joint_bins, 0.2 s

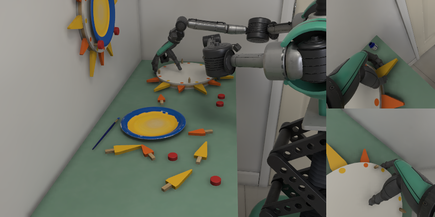R joints 82 23 -58 51 57 -71 8, 704 -189 37, -19 -5 -98, 95 24 -20, 96, tips 16 -12 123, 24 106 124, 7 106 125, -10 40 66, -21 39 60. L joints 89 -7 -91 63 90 -47 -17, 475 -259 20, 0 -4 -100, -12 99 -4, 28, tips 17 -27 124, 24 -69 125, 6 -71 125, -10 -43 57, -22 -42 52. Torso joints 191. Base. Camera 18 1131 603, 42 -78 -46, -88 -47 -3

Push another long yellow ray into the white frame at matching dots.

128 129 128 129 128 128 128 255 128 128 128 128 128 128 128 128 128 128 128 128 128 128 128 127 127 129 124 129 127 124 34 128 127 128 128 128 128 128 129 128 128 128 127 128 128 128 128 128 128 128
